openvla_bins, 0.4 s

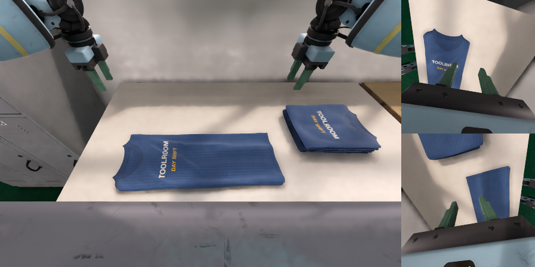R 313 -176 515, -1 60 80, 0 80 -60, 50. L -316 -172 513, 1 61 79, -1 -79 61, 50. Base. Head 0 52. Camera 1413, 0 -62 -79

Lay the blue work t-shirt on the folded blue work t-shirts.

128 128 129 124 128 128 115 128 128 129 124 128 128 117 128 128 128 128 128
